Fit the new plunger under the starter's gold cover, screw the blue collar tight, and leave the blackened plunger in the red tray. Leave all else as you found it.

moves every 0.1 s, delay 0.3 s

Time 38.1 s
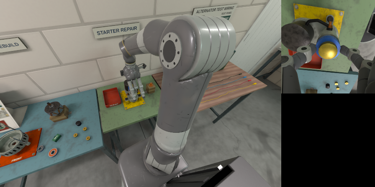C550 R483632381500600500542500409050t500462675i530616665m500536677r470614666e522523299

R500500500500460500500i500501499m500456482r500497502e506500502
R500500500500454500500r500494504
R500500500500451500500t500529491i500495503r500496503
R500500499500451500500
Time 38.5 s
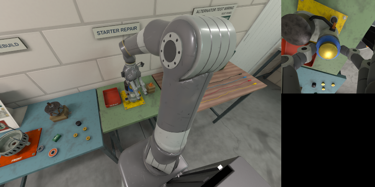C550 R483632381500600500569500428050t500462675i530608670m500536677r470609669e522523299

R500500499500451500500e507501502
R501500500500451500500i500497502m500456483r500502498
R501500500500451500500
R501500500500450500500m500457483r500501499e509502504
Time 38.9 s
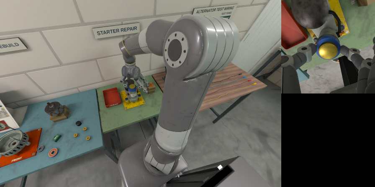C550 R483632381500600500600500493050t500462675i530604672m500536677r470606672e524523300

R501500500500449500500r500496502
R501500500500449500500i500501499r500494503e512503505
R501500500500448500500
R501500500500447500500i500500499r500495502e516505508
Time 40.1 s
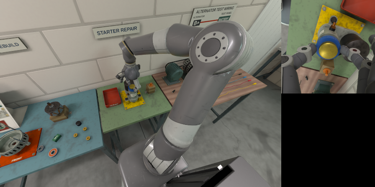C550 R483632381500600500431500572050t500462675i530596675m500536677r470595676e543529309

R500499500500449500500
R501499500500449500500e518515513
R500500500500449500500
R500500500500449500500
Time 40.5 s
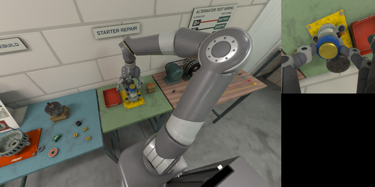C550 R483632381500600500400500509050t500462675i530595676m500536677r470594676e552535315

R500499500500449499500
R500499500500451499500
R500499500500452500500e510512510
R500498500500458500500
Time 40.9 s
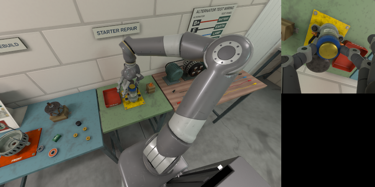C550 R483632381500600500430500428050t500462675i530595676m500536677r470594677e559541320

R500498500500466500500
R499499500500480500500
R500500500500493500500
hold
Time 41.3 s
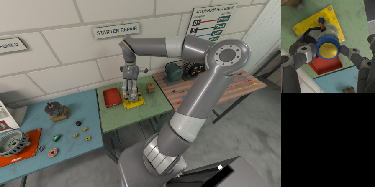C550 R483632381500600500485500401050t500462675i530595676m500536677r470594677e563545324

hold
R500491500
R500483500
R501479499
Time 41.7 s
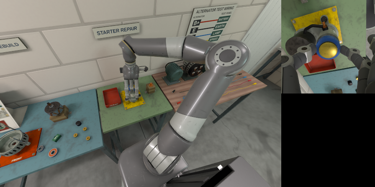C550 R483631381500600500504500400050t500462675i530595676m500536677r470594677e564546325

R503480498500501500500e501496492
R514484493500503500500e509497485
R527489488500504500500e518497476
R539498482500506500500e526500469
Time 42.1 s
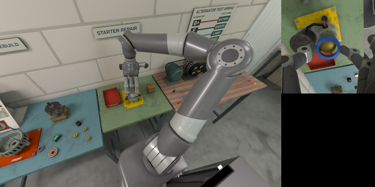C550 R484624380500600500503500400050t500462675i530595676m500536677r470594677e563544323

R545509479500509500500e531505466
R544524480499510500500
R539536482499510499500
R530545486500511499500
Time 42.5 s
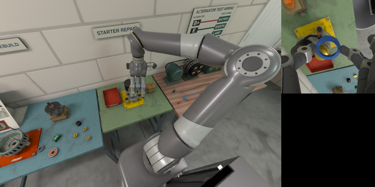C550 R497622374500600501495501400050t500462675i530595676m500536677r470594677e571543313

R523551489500511500500
R516555492499511500500
R510556495499510500500e508514513
R505550497500508499500e505514517
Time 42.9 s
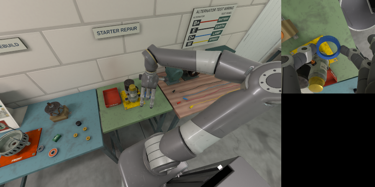C550 R512639367500600501479501402050t500462675i530595676m500536677r470594677e583549302

R503542498501506499500
R501532500501503500500
R500523500
R500515500
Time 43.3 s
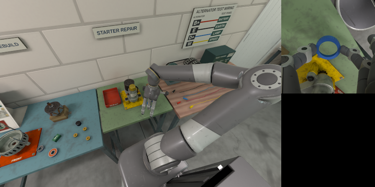C550 R517662365500600500465500406050t500462675i530595676m500536677r470594677e587555306

R500509500500500500500
hold
hold
Rt500522494m500467489
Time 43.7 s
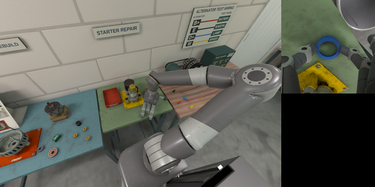C550 R517672365500600500464500407050t500462675i530595676m500536677r470594677e587558312

R500501500t500507499m500488498
Rt500499500m500501500
R500499500t500498500m500502500
R500491500t500497500m500503500
R499479500t500496500m500503500
R497464501t500495500i500515492m500505500r500515492e498489485
R492453504500499500500i500517491r500520489e496487486
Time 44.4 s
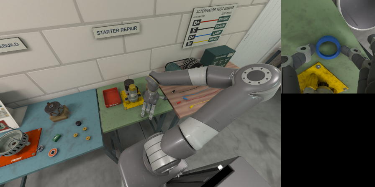C550 R517671365500600500464500407055t500460675i530595676m500539678r470594677e587558312

R484448508500498500500i500520487r500523486e489485493
R475446512500497500500i500515489r500515489e482484502
R467449515499497500500i500512490r500510492e476484512
R461453518499497500500i500508494r500506495e471484520
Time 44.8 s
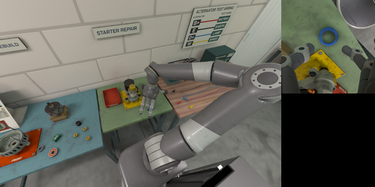C550 R514654366500600501465501407064t500456675i530609669m500543678r470610668e586554306

R457459520500497500500e468485524
R457466520500498500500e467488525
R462476517500498500500t500499501r500500499
R469487514
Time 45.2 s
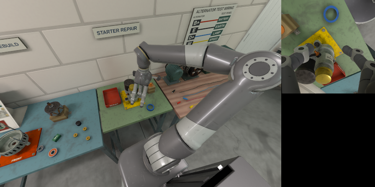C550 R499633373500600500469500405065t500455675i530624658m500544678r470624658e576546310

R482501508i500500499r500502498
R492513504
R498516501i500502498
R500513500
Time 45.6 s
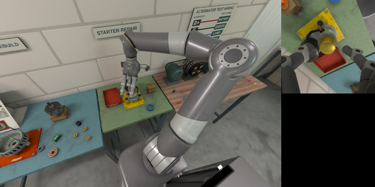C550 R485624380501600500471500404066t500454676i530624657m500544678r470621660e563542320

R500507500
hold
hold
hold
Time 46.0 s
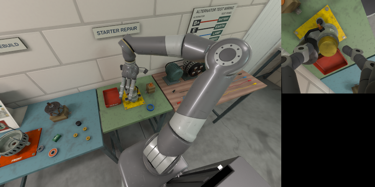C550 R483630381500600500471500404066t500454676i530622659m500544678r470623659e562544323

Rt500509500i500502498m500492501r500502498
Rt500512500m500489501
Rt500512499m500488500
Rt500512500i500502498m500488500r500502498
Rt500508498i500501499m500489497r500501499
Rt500503500i500503498m500497500r500502498
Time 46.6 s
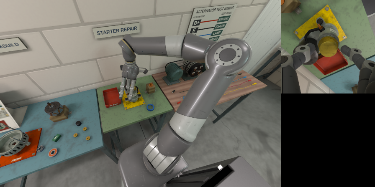C550 R483630381500600500471500404059t500458676i530623659m500540678r470623659e562544324

Rt500509497i500502498m500487496r500501499
Rt500519494i500498502m500471490r500498501
Rt500528489i500492506m500459481r500495504
Rt500526490m500461482r500493505
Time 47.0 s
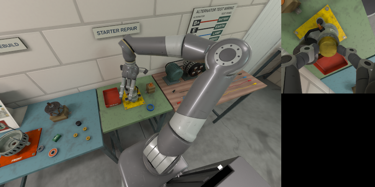C550 R483630381500600500471500404038t500468676i530622659m500529678r470621660e562544323

R500495500t500525491i500492506m500463484r500495504
R500487500t500523492i500492505m500464485r500497502
R500481499i500492505m500465485r500499500
R500478499t500522493i500492505m500466486r500499501
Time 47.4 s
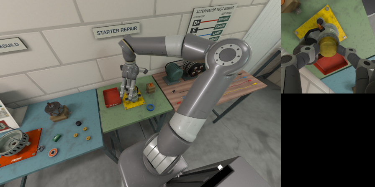C550 R483630381500600500471500404034t500470675i530616664m500528678r470613667e562544324

R497481495500498500500i500492505m500467486r500496502
R491487486500496500500i500492505r500495503e499497496
R482497474500493500500t500521493i500491504m500467487
R475507464500490500500i500494503m500468487r500496502
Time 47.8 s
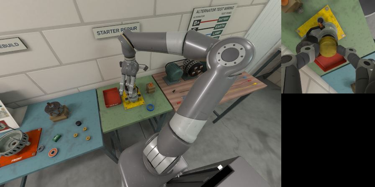C550 R483623381500600500471500404034t500470675i530607670m500528678r470609670e561542321

R471518459500488500500i500495502r500496502
R471528459500486500500
R475537463499484500500r500496502
R478544468499484500500
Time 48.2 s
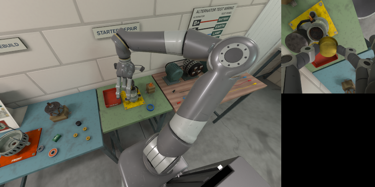C550 R476621370500600501481501402034t500470675i530597675m500528678r470603673e560541319

R482550475499485501500
R487553481499485501500e488516529
R492552487500487501500t500520493r500498501e488517528
R495547493500490501500e489516524
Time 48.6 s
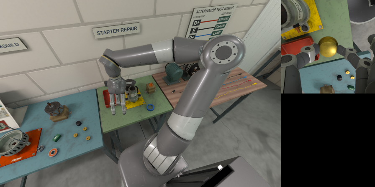C550 R465637354501600501504501400034t500470675i530595676m500528678r470599675e556543326

R497538496500493501500e490514519
R499528499500496501500
R501519500
R501512500
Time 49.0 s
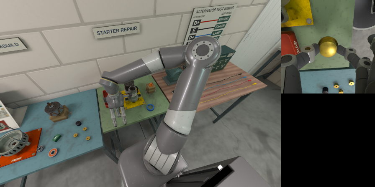C550 R460660347501600500523500403034t500470675i530595676m500528678r470597676e549549338

R500506500500500500500
hold
hold
Rt500516495m500476491
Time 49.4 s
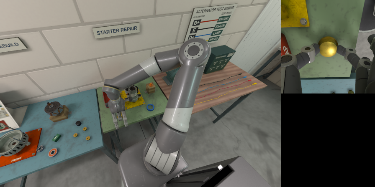C550 R460669347500600500526500404034t500470675i530595676m500528678r470597676e547552343

Rt500505499m500491498
Rt500499500m500501500
R500499500t500498500m500502500
R500495500t500497500m500503500
R501490500t500496500m500503500
R501484500t500494500i500514493m500506500r500514492
R500482500i500520489m500505500r500517490
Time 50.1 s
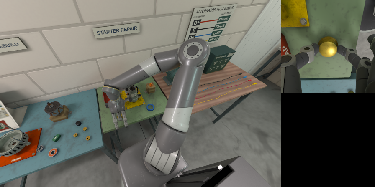C550 R460669347500600500527500404039t500468676i530595676m500530678r470597676e547552343

R500489500i500520488r500516490
R500497500i500516489r500514490
Ri500511492r500511491
Ri500507494r500508493
